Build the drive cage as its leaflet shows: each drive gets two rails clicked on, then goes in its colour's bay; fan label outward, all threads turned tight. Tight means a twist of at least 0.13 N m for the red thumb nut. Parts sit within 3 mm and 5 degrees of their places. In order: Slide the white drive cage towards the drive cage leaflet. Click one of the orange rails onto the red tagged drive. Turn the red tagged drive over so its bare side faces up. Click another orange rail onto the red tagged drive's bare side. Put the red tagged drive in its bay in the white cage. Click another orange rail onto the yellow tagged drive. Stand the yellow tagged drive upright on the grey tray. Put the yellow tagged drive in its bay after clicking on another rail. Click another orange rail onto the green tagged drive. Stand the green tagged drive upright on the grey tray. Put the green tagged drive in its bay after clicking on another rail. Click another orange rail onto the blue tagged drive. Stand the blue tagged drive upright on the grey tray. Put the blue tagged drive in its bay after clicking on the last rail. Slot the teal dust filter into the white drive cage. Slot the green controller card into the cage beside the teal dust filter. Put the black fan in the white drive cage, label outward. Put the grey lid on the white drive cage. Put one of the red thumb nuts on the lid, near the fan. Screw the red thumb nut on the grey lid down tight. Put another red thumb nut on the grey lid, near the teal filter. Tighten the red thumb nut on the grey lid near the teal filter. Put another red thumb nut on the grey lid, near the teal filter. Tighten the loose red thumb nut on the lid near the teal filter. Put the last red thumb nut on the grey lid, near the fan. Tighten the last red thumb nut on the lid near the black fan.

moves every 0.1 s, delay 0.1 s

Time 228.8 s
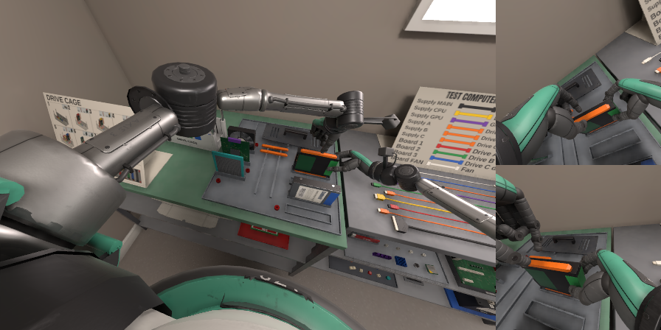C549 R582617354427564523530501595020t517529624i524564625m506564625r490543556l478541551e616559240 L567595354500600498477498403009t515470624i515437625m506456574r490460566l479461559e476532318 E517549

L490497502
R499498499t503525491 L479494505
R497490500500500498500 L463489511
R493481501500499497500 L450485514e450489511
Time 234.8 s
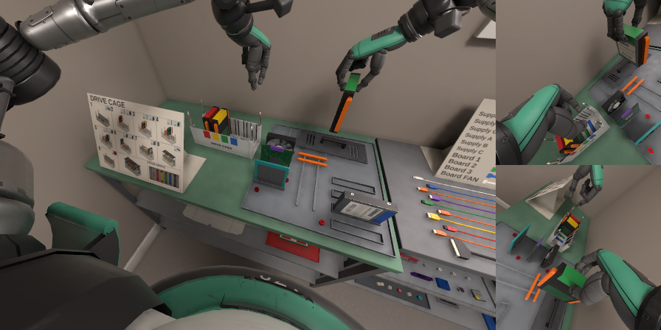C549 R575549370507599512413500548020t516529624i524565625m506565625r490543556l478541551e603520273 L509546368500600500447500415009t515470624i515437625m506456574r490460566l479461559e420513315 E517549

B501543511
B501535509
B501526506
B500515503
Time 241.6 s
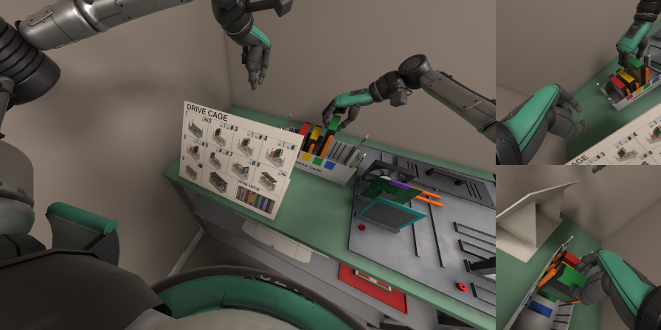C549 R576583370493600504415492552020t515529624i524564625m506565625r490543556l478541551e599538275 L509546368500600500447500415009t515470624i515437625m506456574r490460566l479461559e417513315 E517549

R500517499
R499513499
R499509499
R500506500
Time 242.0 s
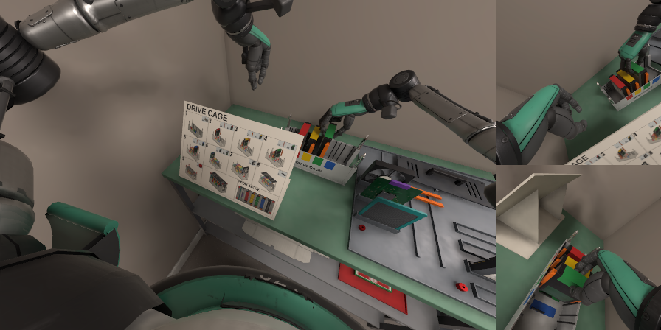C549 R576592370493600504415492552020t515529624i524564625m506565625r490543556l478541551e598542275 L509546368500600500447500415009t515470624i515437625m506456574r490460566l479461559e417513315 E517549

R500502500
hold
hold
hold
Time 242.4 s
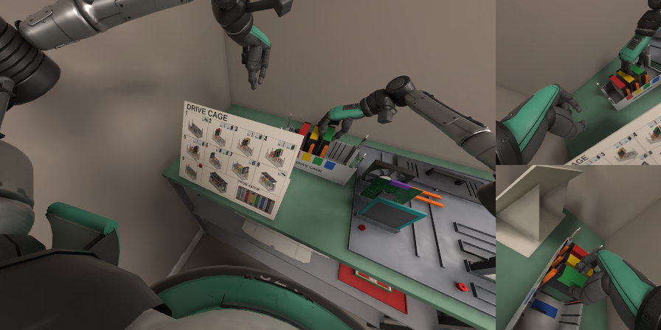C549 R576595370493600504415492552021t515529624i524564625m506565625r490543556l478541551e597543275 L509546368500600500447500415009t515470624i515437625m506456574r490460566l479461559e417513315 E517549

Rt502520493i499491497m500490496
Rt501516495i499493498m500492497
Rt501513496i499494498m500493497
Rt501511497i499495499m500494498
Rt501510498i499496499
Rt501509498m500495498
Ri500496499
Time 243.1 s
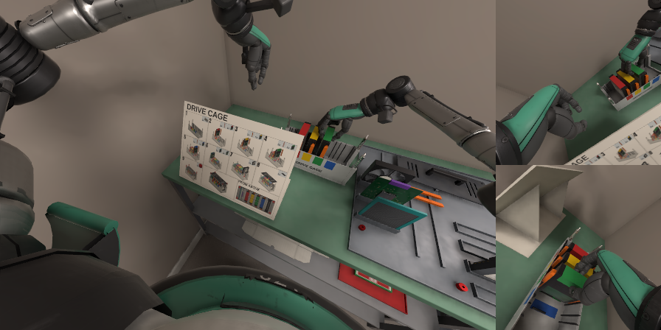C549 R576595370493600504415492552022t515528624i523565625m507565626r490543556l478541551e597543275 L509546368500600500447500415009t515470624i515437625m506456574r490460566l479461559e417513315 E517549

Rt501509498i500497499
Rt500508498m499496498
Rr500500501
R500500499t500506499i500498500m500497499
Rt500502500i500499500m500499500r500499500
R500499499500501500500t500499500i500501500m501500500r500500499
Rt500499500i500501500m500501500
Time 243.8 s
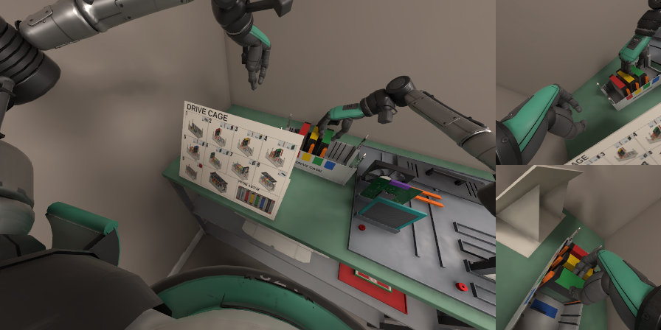C549 R576595370493600505415492552023t515527625i524565626m506565626r490543557l478542551e597543275 L509546368500600500447500415009t515470624i515437625m506456574r490460566l479461559e417513315 E517549

R500500500500500500500t500498500i500502500m500502500
R500500500500499500500t500498500i500503500m500503500
R500499499t500497500i500504500m500504500
R500493499e502494500
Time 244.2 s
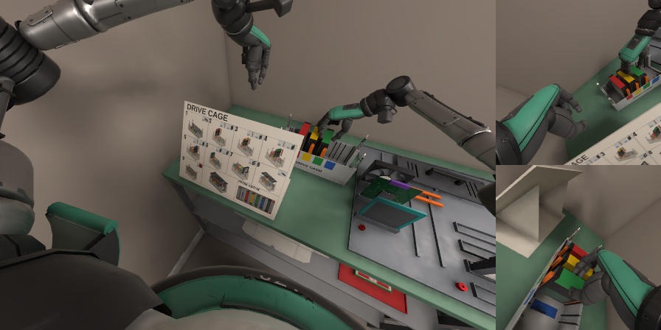C549 R576594370493600505415492552027t515525625i524567626m507567626r490543556l478541551e597543276 L509546368500600500447500415009t515470624i515437625m506456574r490460566l479461559e417513316 E517549

R500487499e504491498
R500481499r500498502l500499502
R500478499r500498506l500498505
R500479500t500501500r500500505l500499504
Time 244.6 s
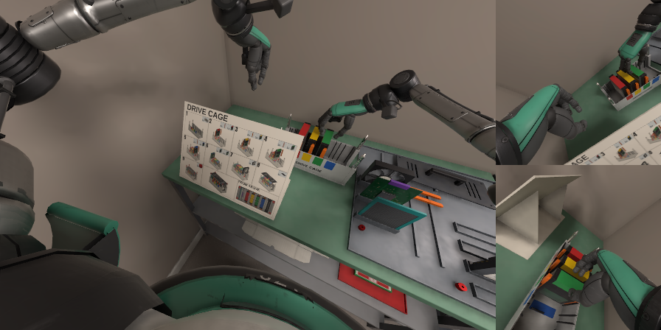C549 R576591370493600505415492552032t515523625i524570626m507570626r490543556l478541551e599540275 L509546368500600500447500415009t515470624i515437625m506456574r490460566l479461559e417514315 E517549

R500483500r500499503
R500490500r500500502l501499503
Rr500500502
Rr500500502l501499503
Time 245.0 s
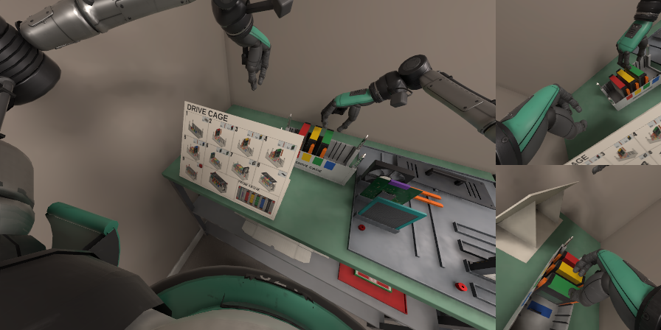C549 R576583370493600505415492552032t515524625i524570626m507570626r490541561l478540556e600537275 L509546368500600500447500415009t515470624i515437625m506456574r490460566l479461559e417514316 E517549

Rr500500502
Rr500500502l500500502
Rr500500502
B500499500
Rr500499501 B500494499
B499488497
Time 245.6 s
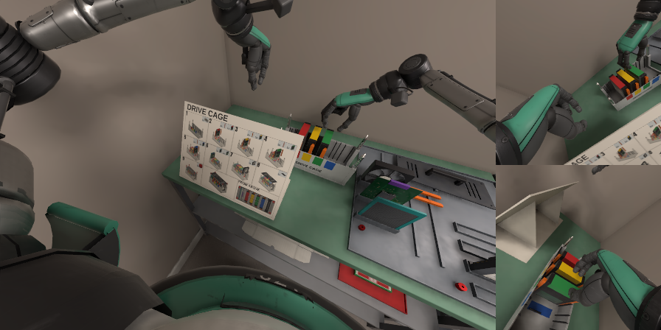C549 R576583370493600505415492552031t515524625i524570626m507570626r490541565l479539560e600537275 L509546368500600500447500415009t515470624i515437625m506456574r490460566l479461559e417514315 E517549

B498481495
B498475493
B497468492
B496463491
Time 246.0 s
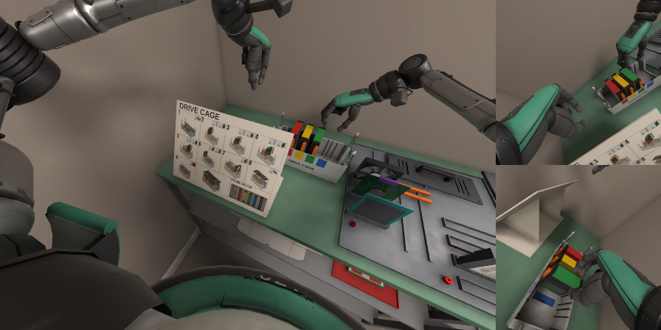C549 R576582370494600505415492551031t515524625i524570626m507570626r490540566l479539560e600537275 L509546368501600500447500415009t515470624i515437625m506456574r490460566l479461559e417514315 E517549

B496458490
B496454489
B496450488
B495447487
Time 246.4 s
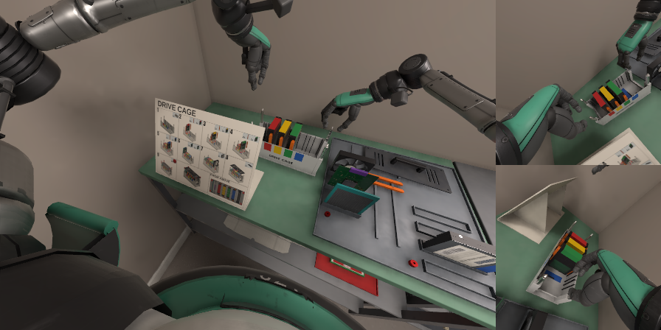C549 R576582370493600505415492552031t515524625i524570626m507570626r490540566l479539560e600537275 L509546368501600500447500415009t515470624i515437625m506456574r490460566l479461559e417514315 E517549

B495445486
B495443486
B495442486
B494442486
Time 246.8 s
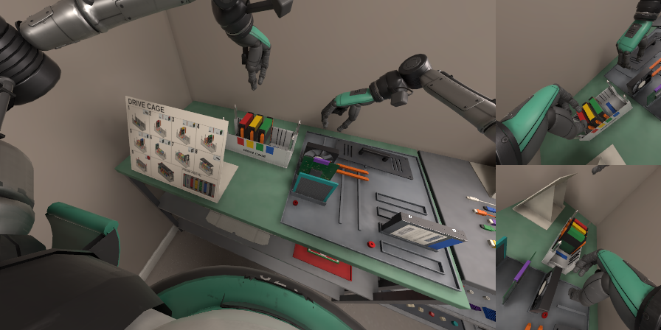C549 R576583370493600505415492552031t515524625i524570626m507570626r490540566l479539560e599537275 L509546368500600500447500415009t515470624i515437625m506456574r490460566l479461559e417514315 E517549

B494443486
B495444486
B495446486
B495449487
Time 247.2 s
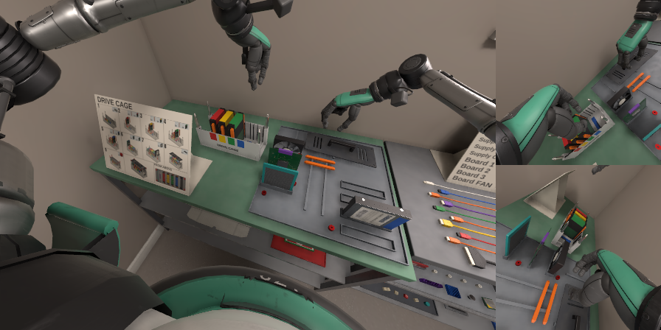C549 R576583370493600505415492552031t515524625i524570626m507570626r490540566l479539560e599537275 L509546368500600500447500415009t515470624i515437625m506456574r490460566l479461559e417514316 E517549

B496453489
B496458490
B496463491
B497468492
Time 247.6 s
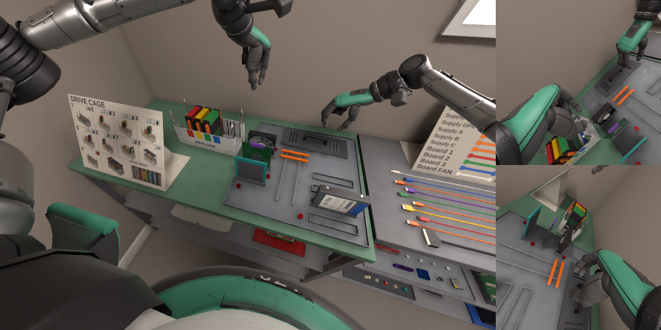C549 R576583370493600505415491552031t515524625i524570626m507570626r490540566l479539560e599537275 L509546368500600500447500415009t515470624i515437625m506456574r490460566l479461559e416514316 E517549

B498473493
B499480495
B499487497
B499493498
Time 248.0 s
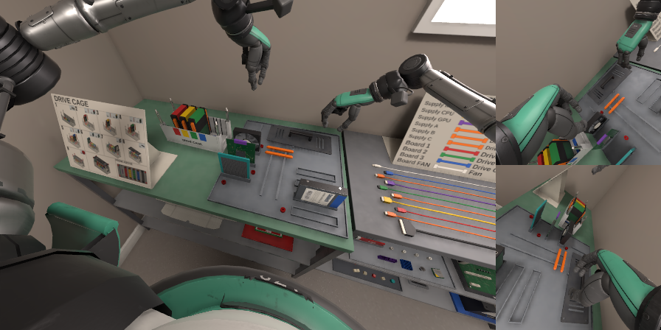C549 R576583370493600505415491552031t515524625i524570626m507570626r490540566l479539560e599537276 L509546368500600500447500415009t515470624i515437625m506456574r490460566l479461559e416514316 E517549

hold
hold
hold
hold
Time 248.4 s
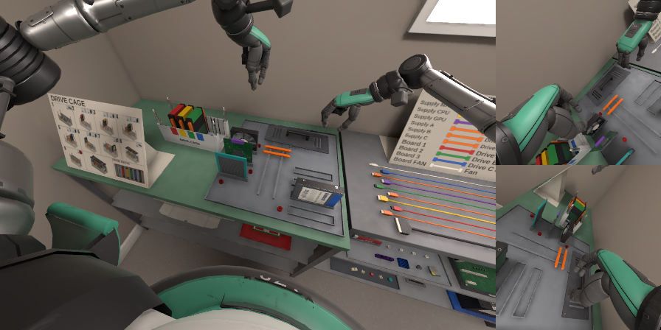C549 R576582370493600505415492552031t515524625i524570626m507570626r490540566l479539560e600537275 L509546368500600500447500415009t515470624i515437625m506456574r490460566l479461559e417514316 E517549

hold
hold
hold
hold
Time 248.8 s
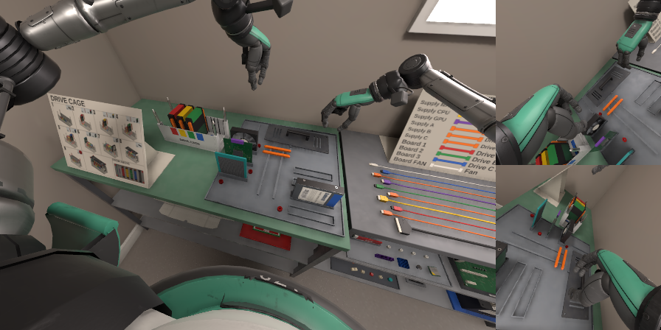C549 R576583370493600505415492552031t515524625i524570626m507570626r490540566l479539560e599537275 L509546368500600500447500415009t515470624i515437625m506456574r490460566l479461559e416514316 E517549

hold
Re498507500
R500499500e495515501
Re494516501
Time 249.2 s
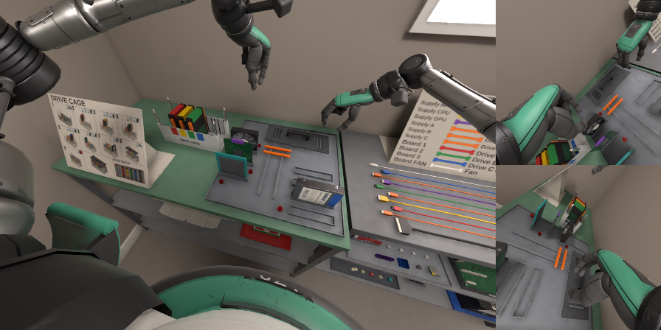C549 R576582370493600505415492551031t515524625i524570626m507570626r490540566l479539560e599538275 L509546368500600500447500415009t515470624i515437625m506456574r490460566l479461559e417514315 E517549

R500499500e494514500
Re492514502
R500499501e489514502
Re489513503
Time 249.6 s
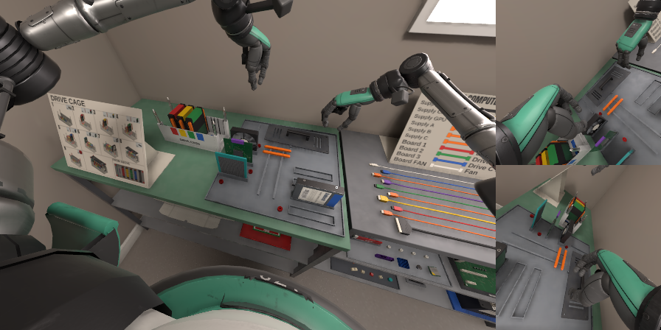C549 R576582370493600505415492551031t515524625i524570626m507570626r490540566l479539560e596545276 L509546368500600500447500415009t515470624i515437625m506456574r490460566l479461559e417514316 E517549

Re489513502
R500499500501500499500e488513503
Re485515504
R500499500e485512504
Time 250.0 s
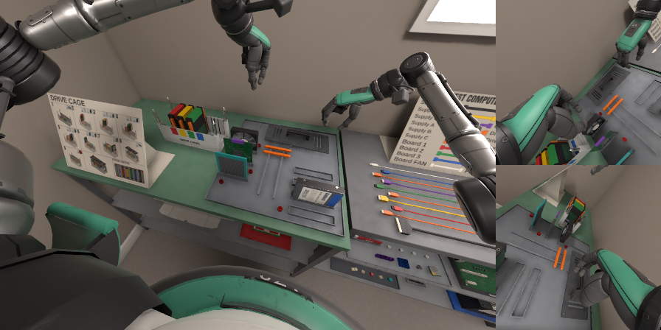C549 R576582370493600505415492551031t515524625i524570626m507570626r490540566l479539560e592550277 L509546368500600500447500415009t515470624i515437625m506456574r490460566l479461559e417513315 E517549

Re488508504
R500499500
hold
hold
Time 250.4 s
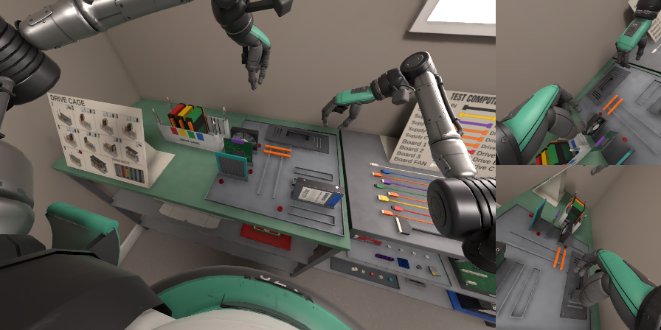C549 R576582370493600505415492551031t515524625i524570626m507570626r490540566l479539560e587554278 L509546368500600500447500415009t515470624i515437625m506456574r490460566l479461559e417513315 E517549

hold
R501500499500501501500i500499500m500499500 L501501500
R504501493498505503500t500497500i500502500m500502500 L506510503500498500500
R507502485497509506500 L512521506500496500500
R513503477495515510500 L520533509500495500500
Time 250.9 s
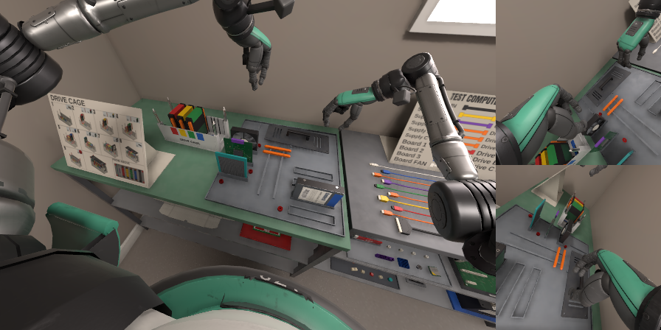C549 R577582369492600504416491554032t515523625i524570626m507570626r490540566l479539560e588555277 L510547369500600500448500415009t515470624i515437625m506456574r490460566l479461559e418514316 E517549

R518504469493519513500 L525541512500493500500
R519505465493521515500 L527546513500492500500e529512512
R518505465493521515500 L528546513501492500500e532513511
R518505465492521515500 L527546513501492500500e533514509
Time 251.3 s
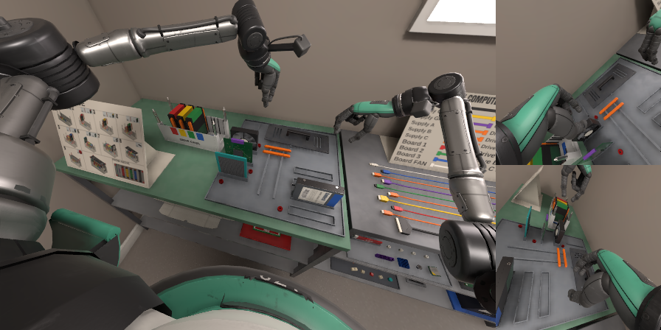C549 R582584356475597501436483575036t515521625i524572626m507572626r490540566l479539560e595569263 L520564373500600499456499410009t515470624i515437625m506456574r490460566l479461559e428519321 E517549

R517505464492521515500 L525548513500492500500
R518504465492522515500e501524459 L523548512501493500500
R518506465492522515500 L519552509501495500500
R518506465492521515500 L513553507501496500500
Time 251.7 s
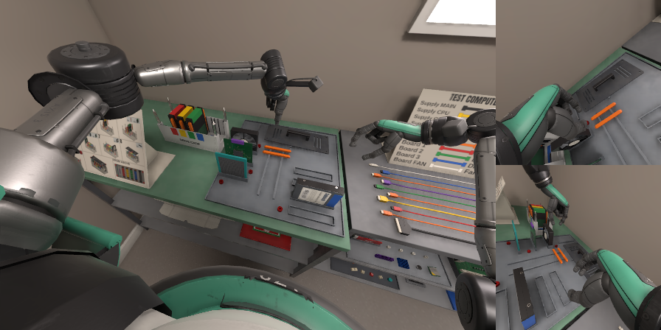C549 R589586343456590502464481591036t515521625i524572626m507572626r490540566l479539560e597581245 L530582378500600499466499406009t515470624i515437625m506456574r490460566l479461559e443527324 E517549

R517505464492521515500 L508554504e518524498
R516507464492521515500 L503556502e514524497
R513509466493520515500 L500554500e512525496
R503520472493519514500 L499544499e509522496
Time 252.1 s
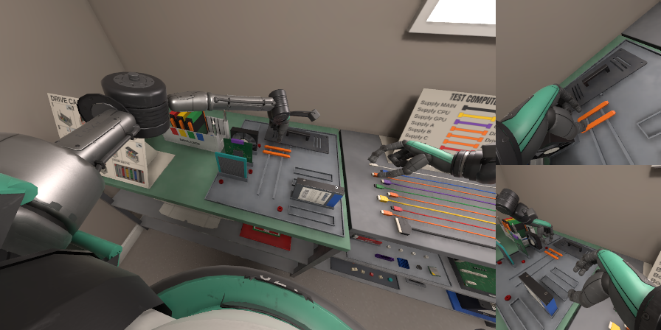C549 R597588325437577512504488599036t515521625i524572626m507572626r490540566l479539560e594588226 L535609381499600499470499405009t515470624i515437625m506456574r490460566l479461559e452538323 E517549

R492530479494516512500 L499531500e507516496
R481537491496510507500 L499517500e504509498
R474537502 L499505501
R475531506500501501500
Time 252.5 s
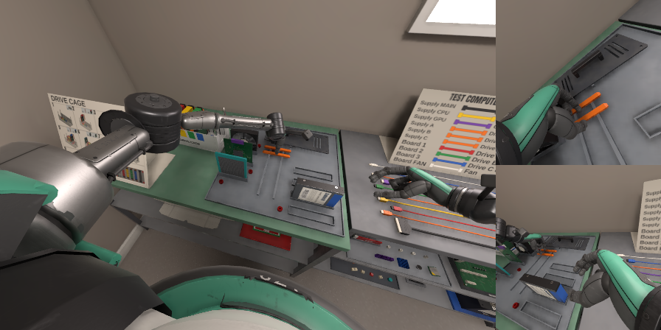C549 R594600317429567522529499596036t515521625i524572626m507572626r490540566l479539560e583595213 L535623381500600500470500405009t515470624i515437625m506456574r490460566l479461559e455545322 E517549

R482521505 L500500500
R491511502
hold
hold
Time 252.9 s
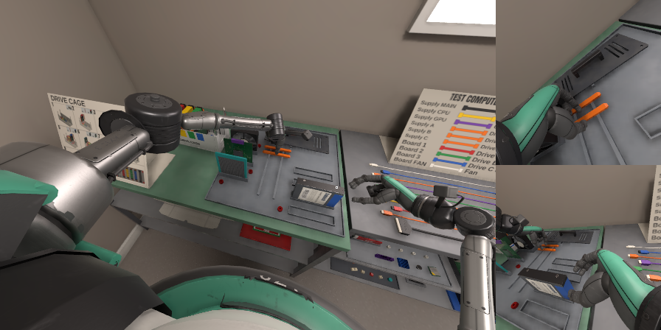C549 R586609319429566523529499596036t515521625i524572626m507572626r490540566l479539560e577597211 L535623381500600500470500405009t515470624i515437625m506456574r490460566l479461559e455545322 E517549

hold
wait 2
R500500500 L500500501
hold
R501500500 L501500500
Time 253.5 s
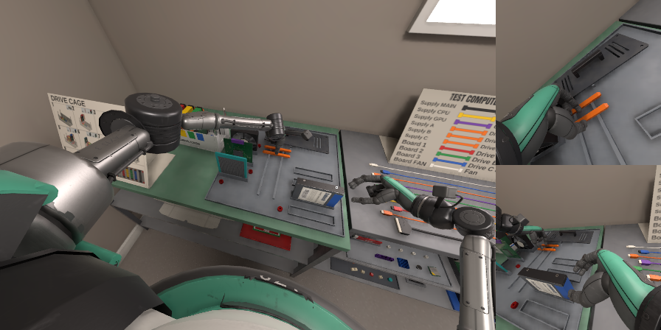C549 R586610319429566522529499596036t515521625i524572626m507572626r490540566l479539560e577597211 L535623381500600500470500405009t515470624i515437625m506456574r490460566l479461559e455545322 E517549

hold
R500500500
L500500500
L499506500500499500500
L498512500
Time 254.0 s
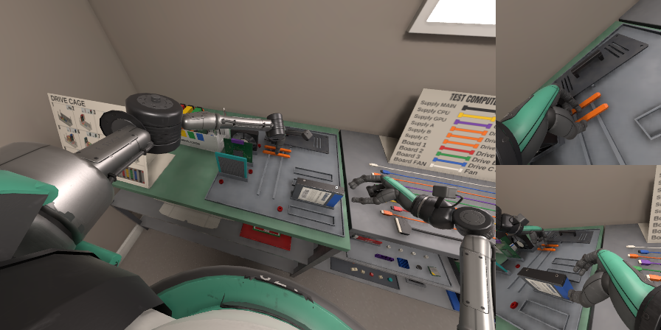C549 R586610319429566522529499596036t515521625i524572626m507572626r490540566l479539560e577597211 L536624381500600500470500405009t515470624i515437625m506456574r490460566l479461559e455545322 E517549

L499513500
L500511500
L499506500
Lt500497500i500502500
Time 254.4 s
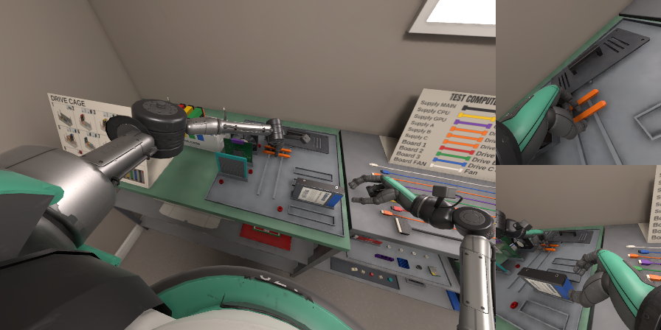C549 R586610319429566522529499596036t515521625i524572626m507572626r490540566l479539560e577597211 L535629381500600500471500404009t515470624i515437625m506456574r490460566l479461559e457548321 E517549

Lt500495500i501505500
hold
Lt500496500i501505500
Lt500496500i500505500
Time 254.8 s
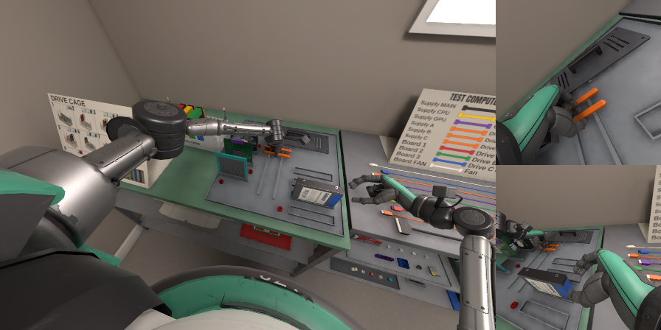C549 R586610319429566522529499596036t515521625i524572626m507572626r490540566l479539560e577597211 L535629381500600500471500404003t515466624i516440625m506456574r490460566l479461559e457548321 E517549

Lt500498499i500503499
L500499500t501493497i501506497m500500498r500500498l500500499
L500492500t501489496i502510496m500500497r500500497l501500497
L500482500
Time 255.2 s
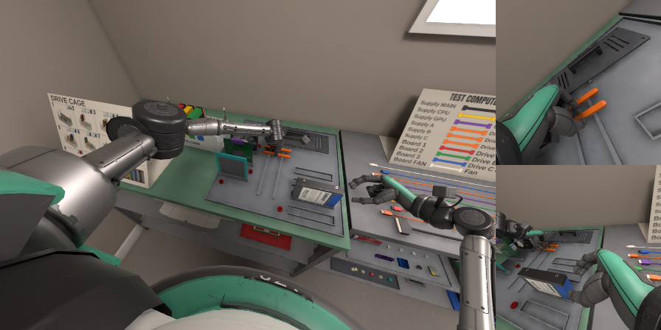C549 R586610319429566522529499596036t515521625i524572626m507572626r490540566l479539560e577597211 L535629381500600500471500404002t515466624i516442625m506456574r490460566l479461559e457548321 E517549

L500471500m500500497r500500497l501499497
L499463500m500500497r500500497l501499497e491480506
L498455501m500500497e487475505
L498451499m500500497r500500497l500500498e489475505
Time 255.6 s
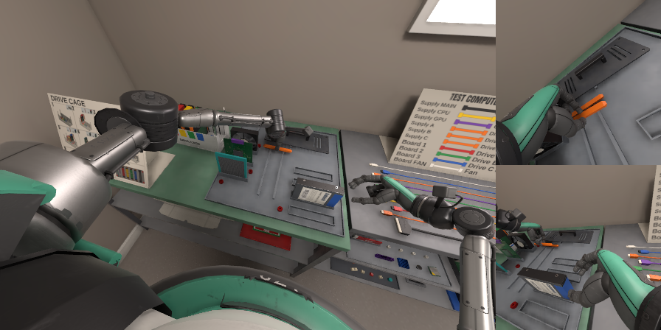C549 R586610319429566522529499596036t515521625i524572626m507572626r490540566l479539560e577597211 L535620381500600500471500404000t515465624i516442625m506456571r490460562l479461556e453542323 E517549

L500451494e489476503
L503456486m500500497r500499497l500500498e491479502
L510471472e495485501
L516488459m500500497l500499498
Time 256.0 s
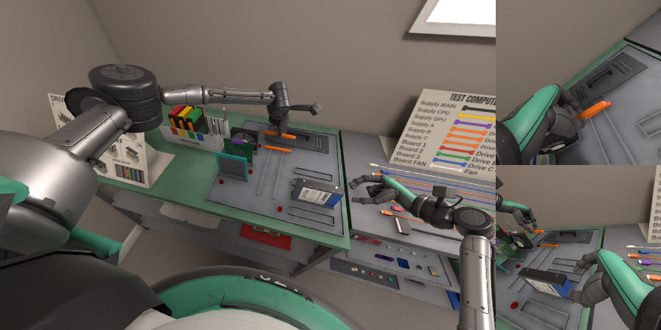C549 R586610319429566522529499596036t515521625i524572626m507572626r490540566l479539560e577597211 L535597379500600501471501404000t515465624i516442625m506456567r490459559l479460553e448532324 E517549

L520498453m500500497r499499498
L520501451
L520503451e514499500
L520503452m500499499r500499499l500499500
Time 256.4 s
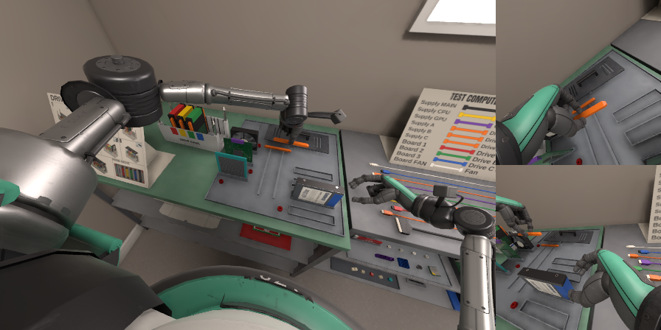C549 R586609319429566522529499596036t515521625i524572626m507572626r490540566l479539560e577597211 L542594359500600501471501404000t515465624i516442625m506456564r490458556l479459551e449530324 E517549

L519503453
L520504453
L526508458e530505495
L531512466e534505493
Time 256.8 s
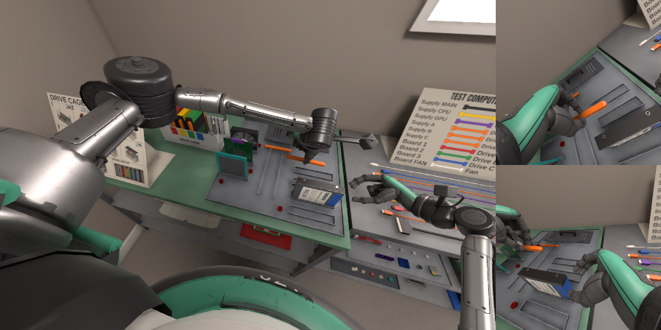C549 R586609319429566522529499596036t515521625i524572626m507572626r490540566l479539560e577597211 L550595338500600501471501404001t515465624i516442625m506455563r490457556l478458551e458531323 E517549

L528512478
L522511488
L512505496
hold
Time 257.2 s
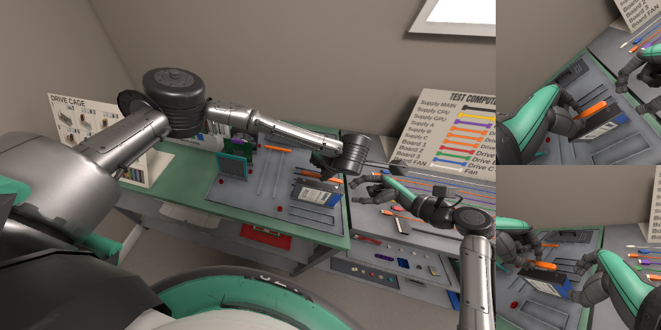C549 R586610319429566522529499596036t515521625i524572626m507572626r490540566l479539560e577597211 L561601328499600500471500404001t515465624i516442625m506455563r490457556l478458551e471535320 E517549

hold
hold
L500500500
hold
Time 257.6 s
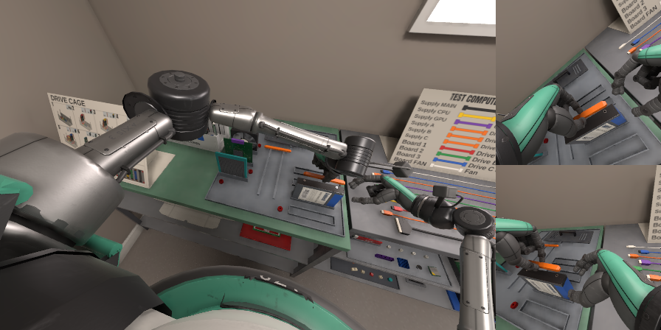C549 R586610319429566522529499596036t515521625i524572626m507572626r490540566l479539560e577597211 L562601327500600500471500404001t515465624i516442625m506455563r490457556l478458551e472535320 E517549

hold
L498503498500498500500
L496506496500497499500
L497507495500497499500
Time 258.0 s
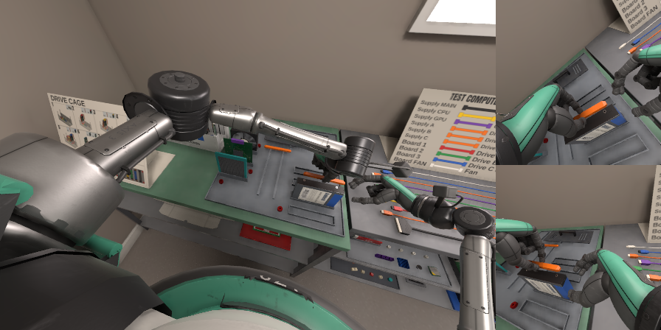C549 R586610319429566522529499596036t515521625i524572626m507572626r490540566l479539560e577597211 L562602327500600500472500404001t515465624i516442625m506455563r490457556l478458551e472535320 E517549

L498507497500498500500
L499505499t502490497
L500504500
L500502500
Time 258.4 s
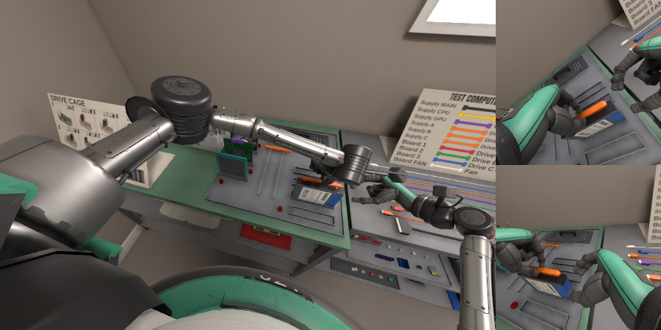C549 R586610319429566522529499596036t515521625i524572626m507572626r490540566l479539560e577597211 L561605326500600500475500403001t515465624i516442625m506455563r490457556l478458551e472537320 E517549

hold
hold
Lt502493498i501507498
Lt500497499i500502499
Lt500501500i500499500
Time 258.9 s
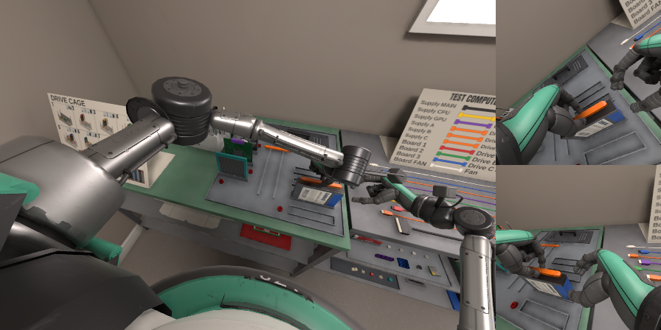C549 R586610319429566522529499596036t515521625i524572626m507572626r490540566l479539560e577597211 L561605326500600500475500403002t515465624i516442625m506455563r490457556l478458551e472537320 E517549

Lt500501500i500499500
L500499500t500502500i500498500
L500494499t500502500i499498500
L500489497t500500501i500502500m500502512r500502510l501503509
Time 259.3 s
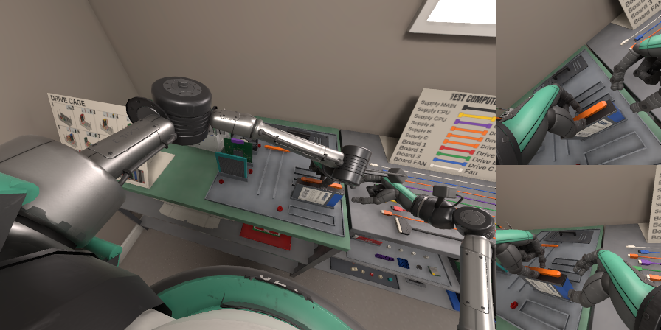C549 R586610319429566522529499596036t515521625i524572626m507572626r490540566l479539560e577597211 L561605326500600500475500403005t515467624i516440625m506455563r490457556l478458551e472537320 E517549

L499492498t500500501i500504500
hold
L500499500i500505500
Lt500500499i500504500
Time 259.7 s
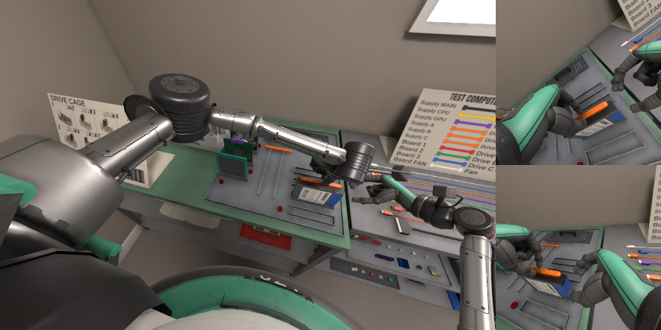C549 R586610319429566522529499596036t515521625i524572626m507572626r490540566l479539560e577597211 L561602325500600500475500403002t515467625i516444625m506457574r490459566l479461560e472536320 E517549

Li500505500
L500501500t500495499i500502499
L500504500t501491498i501505497m500500498r500500499l500499498
L500507500t500496500i500502500m500499500r500501500l500499500
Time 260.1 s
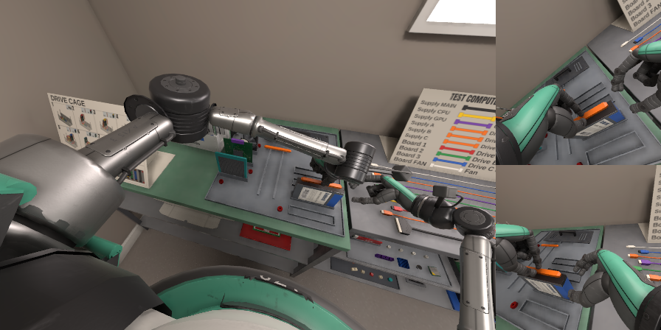C549 R586610319429566522529499596036t515521625i524572626m507572626r490540566l479539560e577597211 L561602325500600500475500403000t515467624i516448626m506457574r490459566l479461560e472536320 E517549

L500508500t500497501i500500501
L500509499m500500501r500500501l500500501
L499512499t500494500
L499515499t500496499i500498501
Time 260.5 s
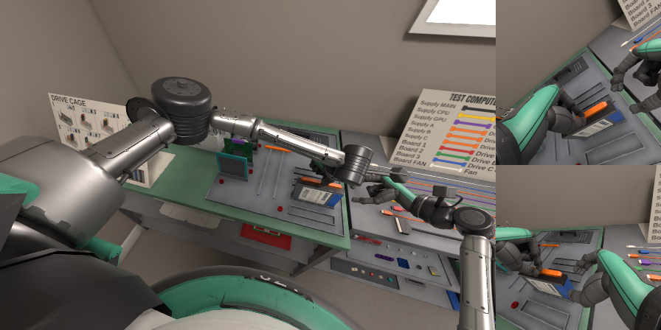C549 R586609319429566523529499596036t515521625i524572626m507572626r490540566l479539560e577597212 L562604326501600501475501403000t515464625i517452625m506456574r490460566l479461560e472537320 E517549

L500518499t500496499e504505498
L500519499
L500520498t501490497i500501500m500500499r500500499l501500499
L500518498498500502500t501488496i501506497m500500498r500500498l501500498
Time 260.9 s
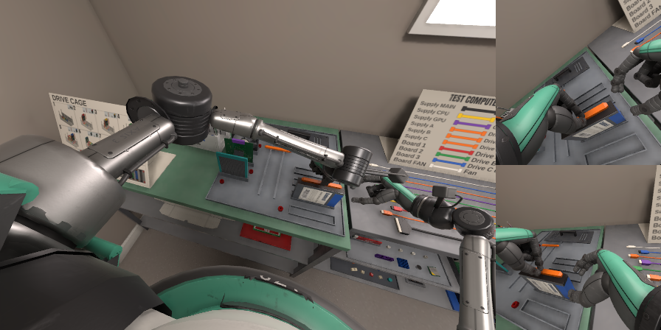C549 R587610319429566523529499596036t515521625i524572626m507572626r490540566l479539560e578597212 L562604327502600502475503403000t515465626i518454624m506457574r490460566l478461560e473537320 E517549

L500509497t501492497i500500499l500500499
L500497497t501500499i499489502m499500500r500500501
L500487498t501506499i498484501m500500501l500500501
L500478500t500508500i498486501m500500502
